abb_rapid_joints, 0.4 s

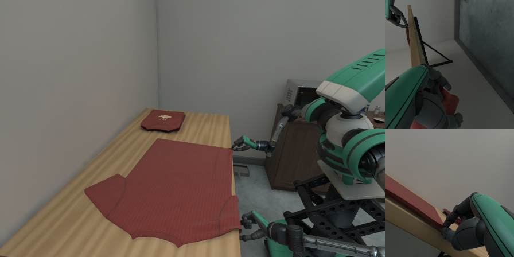R joints 49 71 -81 129 -52 -67 113, 521 -212 814, 81 -1 -58, 58 -1 81, 0, tips 17 41 123, 20 53 124, 7 44 63, -10 43 56, -22 41 51. L joints -5 76 -13 112 133 -16 -145, 506 290 726, 83 -1 -56, 3 100 3, 30, tips 15 -16 124, 15 -78 125, 7 -43 74, -10 -40 66, -21 -39 60. Torso joints 164. Base. Camera 653 891 1434, 10 -90 -42, -99 -13 4
T_ROB_R: MoveAbsJ [49.3,70.7,-80.9,129.0,-52.0,-67.2,112.6], vmax, fine, tool0;
T_ROB_R: g_MoveTo 0.0;
T_ROB_R: Set_thumb [16.9,41.0,123.1];
T_ROB_R: Set_index [19.7,52.9,124.3];
T_ROB_R: Set_middle [6.6,44.5,63.1];
T_ROB_R: Set_ring [-10.3,42.8,56.1];
T_ROB_R: Set_little [-21.8,41.4,51.3];
T_ROB_L: MoveAbsJ [-4.8,76.2,-13.0,111.6,132.6,-16.5,-144.9], vmax, fine, tool0;
T_ROB_L: g_MoveTo 29.9;
T_ROB_L: Set_thumb [14.7,-15.7,124.0];
T_ROB_L: Set_index [15.3,-78.1,125.3];
T_ROB_L: Set_middle [6.6,-43.1,74.0];
T_ROB_L: Set_ring [-10.1,-40.2,65.8];
T_ROB_L: Set_little [-21.0,-39.2,59.6];
Set_torso [164.0];
Set_base [0.0,0.0,0.0];

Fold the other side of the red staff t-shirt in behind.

T_ROB_R: Set_thumb [16.7,56.4,116.9];
T_ROB_R: Set_index [19.6,38.4,117.9];
T_ROB_R: Set_middle [6.6,44.6,63.0];
T_ROB_R: Set_ring [-10.7,43.3,56.0];
T_ROB_R: Set_little [-21.3,41.1,51.7];
T_ROB_L: MoveAbsJ [-6.6,77.5,-11.0,112.0,133.5,-17.1,-145.0], vmax, fine, tool0;
T_ROB_L: g_MoveTo 23.2;
T_ROB_L: Set_thumb [15.0,-23.1,123.5];
T_ROB_L: Set_index [15.3,-71.9,124.8];
T_ROB_L: Set_middle [6.6,-43.8,73.6];
T_ROB_L: Set_ring [-10.1,-40.1,64.8];
T_ROB_L: Set_little [-21.5,-39.3,59.2];
